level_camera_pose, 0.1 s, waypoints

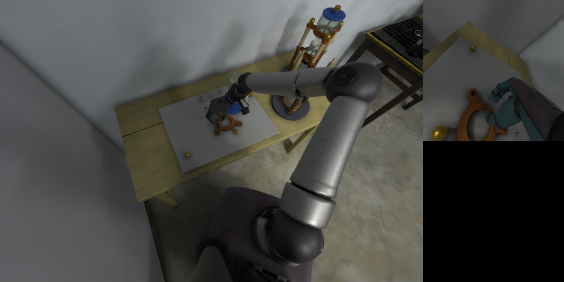R 30 707 469, 0 100 0, -99 0 -16, 27, tips 15 26 125, 23 69 126, 6 68 125, -10 40 66, -21 40 59. Camera 749, 0 89 45, 100 0 0
R507677367500600500401500484027t500500500i500500500m500500500r500500500l500500500

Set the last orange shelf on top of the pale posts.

R507678367t500499500i500501499m500501500
